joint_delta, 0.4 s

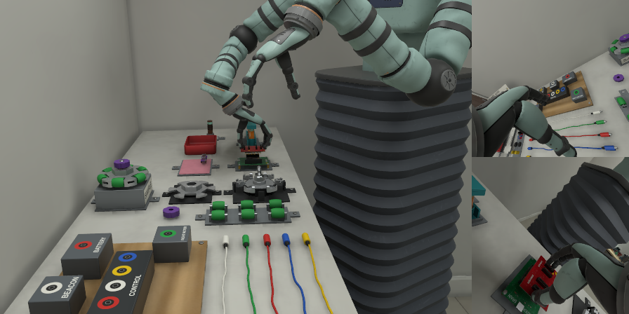R joints 31 47 -59 91 120 -100 -80, 288 -211 63, 0 0 -100, -86 51 0, 52, tips 12 6 104, 18 70 105, 4 72 105. L joints 31 11 -1 105 48 -120 52, 520 213 281, 0 0 -100, -100 0 0, 81, tips 13 10 103, 18 -89 104, 3 -90 105. Torso joints 401. Base. Camera 955 833 409, -48 -83 -29, -86 51 -3

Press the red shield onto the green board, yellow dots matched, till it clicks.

R496489497486490503491485t501514499i500491499m500496500 B500500500
